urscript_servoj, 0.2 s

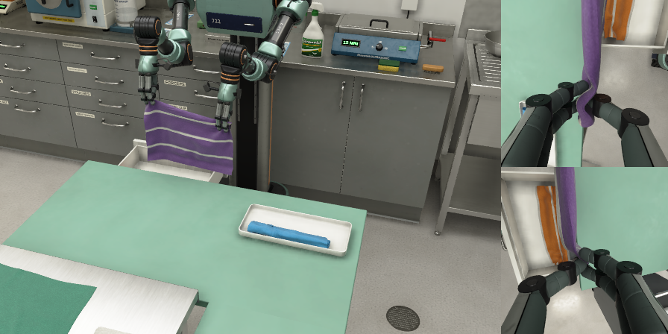R joints 48 -15 83 -10 -115 4, 646 -123 1105, 28 7 -96, 96 0 28, 0, tips 0 -6 144, 12 2 147, -12 2 146. L joints 45 -12 79 -6 -111 4, 646 134 1049, 22 -8 -97, -97 0 -22, 0, tips 0 7 146, 12 -3 147, -12 -5 148. Torso joints 779. Base. Camera 2074 646 1884, -80 -24 -55, -29 96 1
servoj([0.8386, -0.2572, 1.4536, -0.1666, -2.0041, 0.0687]) # right
rq_move(255) # right
set_thumb([0.000, -0.006, 0.144]) # right
set_index([0.012, 0.002, 0.147]) # right
set_middle([-0.012, 0.002, 0.146]) # right
servoj([0.7817, -0.2122, 1.3773, -0.1129, -1.9291, 0.0692]) # left
rq_move(255) # left
set_thumb([0.000, 0.007, 0.146]) # left
set_index([0.012, -0.003, 0.147]) # left
set_middle([-0.012, -0.005, 0.148]) # left
set_torso([0.779])
set_base([0.000, 0.000, 0.0000])

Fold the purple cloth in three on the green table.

servoj([0.8388, -0.2569, 1.4536, -0.1662, -2.0043, 0.0675]) # right
set_thumb([0.000, 0.017, 0.130]) # right
set_index([0.012, -0.018, 0.135]) # right
set_middle([-0.012, -0.015, 0.136]) # right
set_thumb([0.000, -0.021, 0.129]) # left
set_index([0.012, 0.018, 0.135]) # left
set_middle([-0.012, 0.018, 0.135]) # left
